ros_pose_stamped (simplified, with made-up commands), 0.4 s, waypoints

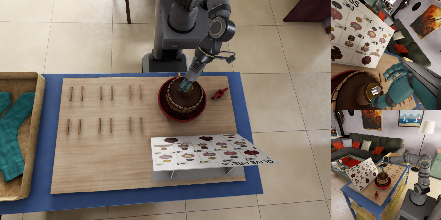R 494 -44 1051, 0 -1 -100, 71 -71 1, 55, tips 13 5 105, 18 73 106, 3 74 106. Base. Camera 793 -212 1692, -30 11 -95, 8 99 9
pose: {position: {x: 0.4938, y: -0.0441, z: 1.0511}, orientation: {x: 0.924, y: 0.383, z: -0.001, w: 0.007}}
gripper: {position: 0.0554}
thumb: {thumb_x: 0.0130, thumb_y: 0.0053, thumb_z: 0.1046}
index: {index_x: 0.0182, index_y: 0.0731, index_z: 0.1055}
middle: {middle_x: 0.0030, middle_y: 0.0736, middle_z: 0.1057}
base: {forward: 0.0000, left: 0.0000, turn_left: 0.000}

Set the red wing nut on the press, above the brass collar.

pose: {position: {x: 0.4943, y: -0.0438, z: 1.0625}, orientation: {x: 0.924, y: 0.384, z: -0.002, w: 0.007}}
gripper: {position: 0.0553}
thumb: {thumb_x: 0.0130, thumb_y: 0.0057, thumb_z: 0.1046}
index: {index_x: 0.0181, index_y: 0.0733, index_z: 0.1055}
middle: {middle_x: 0.0030, middle_y: 0.0738, middle_z: 0.1058}
